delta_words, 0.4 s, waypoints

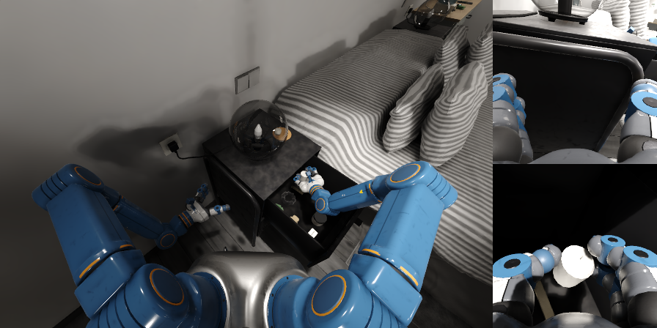R 282 745 491, -15 38 91, 91 -30 27, 27, tips 0 -25 115, 15 22 116, -16 26 118. L -131 681 333, 72 7 69, 69 -19 -70, 115, tips 0 72 116, 15 -71 117, -15 -71 117. Camera 873, 0 80 60, 100 0 0

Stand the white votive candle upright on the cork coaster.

R right 26 up 92 near 21 tipnear 1 ccw 13 tipright 1 close 15t500504498i500501500m503492497 L right 0
